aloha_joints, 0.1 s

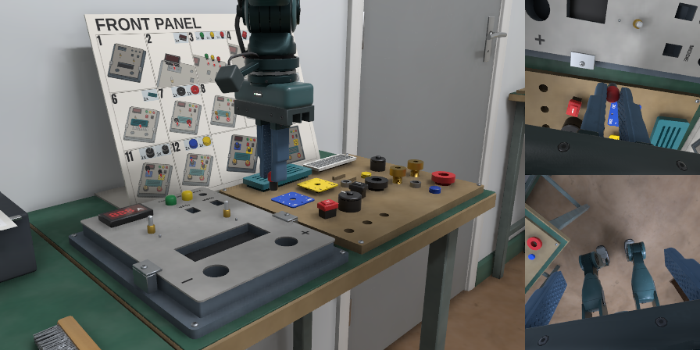R joints 113 26 -91 99 -68 95 -105, 412 -63 270, 0 0 -100, 0 -100 0, 110. L joints 3 115 -32 116 103 -55 -46, 305 473 71, 0 0 -100, 86 51 0, 14. Torso joints 366. Base. Camera -338 581 269, 94 -14 -30, -15 -99 -1
[0.049, 2.000, -0.563, 2.024, 1.799, -0.952, -0.798, 0.13, 1.976, 0.448, -1.589, 1.735, -1.184, 1.664, -1.839, 1.00, 0.366, 0.000, 0.000, 0.000]

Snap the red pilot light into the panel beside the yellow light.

[-0.016, 1.904, -0.454, 1.824, 1.810, -1.051, -0.955, 0.00, 1.976, 0.447, -1.590, 1.734, -1.183, 1.664, -1.839, 1.00, 0.366, 0.000, 0.000, 0.000]
